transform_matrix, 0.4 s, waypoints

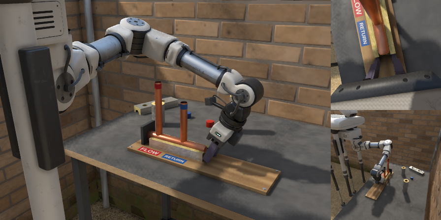R 623 -188 29, 0 43 -90, 100 0 0, 34. Base. Camera -143 -563 483, 77 53 -35, 56 -83 -2
matrix: 0.000 1.000 -0.002 0.623 0.905 0.001 0.426 -0.188 0.426 -0.001 -0.905 0.029; gripper: 0.034
base: 0.000 0.000 0.000

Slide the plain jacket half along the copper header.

matrix: -0.001 1.000 -0.004 0.623 0.901 0.002 0.433 -0.170 0.433 -0.004 -0.901 0.029
